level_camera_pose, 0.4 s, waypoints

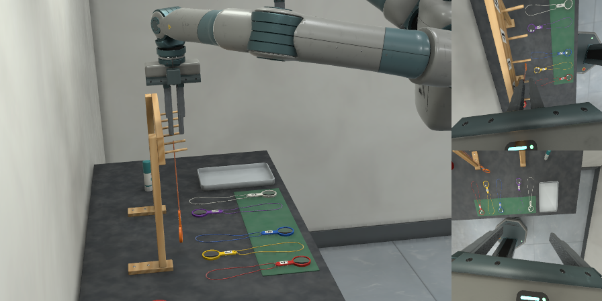R 133 418 2045, 0 100 0, 8 0 100, 128. L -144 572 1741, 0 100 0, 99 0 12, 13. Camera 906, -1 34 94, 100 4 0
R533605761500600500508500600128 L464643685500600500599500512013

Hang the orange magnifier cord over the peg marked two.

L483629688500600500599500512013
